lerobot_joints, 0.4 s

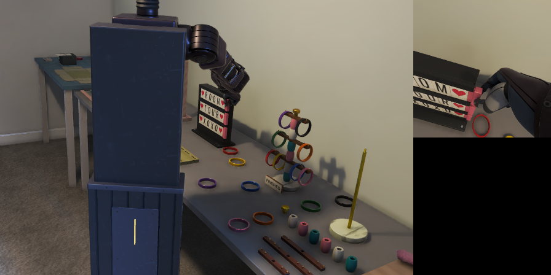R joints 54 28 -52 51 16 -60 105, 680 -307 205, 40 18 -90, 35 -94 -3, 2, tips 12 28 104, 14 49 105, 6 38 53, -9 36 47, -18 35 43. Torso joints 784. Base. Camera -1212 -152 738, 94 -3 -35, -1 -100 6
{"j1.pos": 53.9, "j2.pos": 28.3, "j3.pos": -51.9, "j4.pos": 50.9, "j5.pos": 16.2, "j6.pos": -60.5, "j7.pos": 105.0, "grip.pos": 3, "thumb_x.pos": 12.0, "thumb_y.pos": 28.5, "thumb_z.pos": 103.8, "index_x.pos": 14.2, "index_y.pos": 49.0, "index_z.pos": 104.8, "middle_x.pos": 5.8, "middle_y.pos": 37.6, "middle_z.pos": 53.3, "ring_x.pos": -8.9, "ring_y.pos": 35.9, "ring_z.pos": 47.3, "little_x.pos": -18.4, "little_y.pos": 34.8, "little_z.pos": 43.0, "t1.pos": 784.0, "forward.pos": 0.0, "left.pos": 0.0, "turn_left.pos": 0.0}

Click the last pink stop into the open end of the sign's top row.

{"j1.pos": 56.7, "j2.pos": 24.3, "j3.pos": -52.1, "j4.pos": 43.0, "j5.pos": 15.9, "j6.pos": -57.4, "j7.pos": 103.5, "grip.pos": 0, "thumb_x.pos": 17.3, "thumb_y.pos": 55.3, "thumb_z.pos": 90.9, "index_x.pos": 18.2, "index_y.pos": 23.3, "index_z.pos": 90.9, "middle_x.pos": 5.8, "middle_y.pos": 38.2, "middle_z.pos": 52.6, "ring_x.pos": -8.8, "ring_y.pos": 35.9, "ring_z.pos": 46.5, "little_x.pos": -18.5, "little_y.pos": 35.4, "little_z.pos": 42.4, "t1.pos": 784.0, "forward.pos": -0.2, "left.pos": -0.1, "turn_left.pos": 0.0}
